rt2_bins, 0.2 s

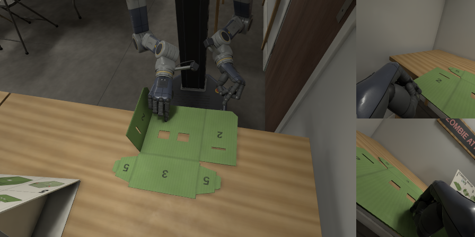R 545 -18 12, 55 -2 -83, 83 8 55, 0, tips 21 44 80, 17 47 124, 6 43 74, -10 40 66, -22 39 60. L 464 181 25, 77 -23 -60, -46 -85 -26, 0, tips 21 -44 80, 18 -46 124, 6 -44 75, -10 -40 66, -22 -39 60. Base. Camera 921 129 601, -54 -15 -83, -16 99 -7

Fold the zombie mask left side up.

0 128 128 128 128 128 128 255 128 128 128 128 129 128 128 128 128 128 128 128 128 128 128 123 129 119 109 129 149 255 128 128 128 128 128 128 128 128 128 128 128 128 128 128 128 128 128 128
